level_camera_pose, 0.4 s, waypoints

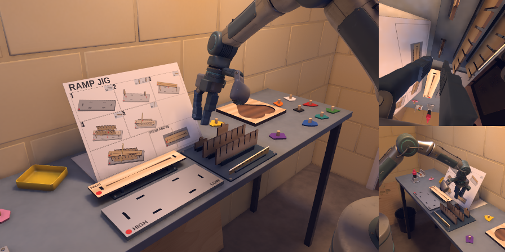R 53 396 897, -21 96 -20, 67 -1 -74, 22. Camera 505, 1 42 91, 100 -1 0
R513599474479596480567499426022

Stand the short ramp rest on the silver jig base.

R513611475
